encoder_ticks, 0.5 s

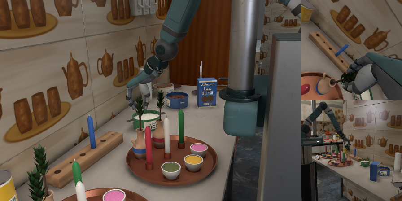R joints -75 33 119 -10 -8, 184 516 210, 9 -1 -100, 14 99 0, 26, tips 14 26 125, 25 66 126, 7 67 126. Torso joints 872. Base. Camera -639 168 529, 89 33 -32, 33 -94 -5
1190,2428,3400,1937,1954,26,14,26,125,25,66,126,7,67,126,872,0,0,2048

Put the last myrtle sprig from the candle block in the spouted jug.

1190,2434,3401,1929,1954,23,15,27,125,24,65,126,7,67,125,872,0,0,2048
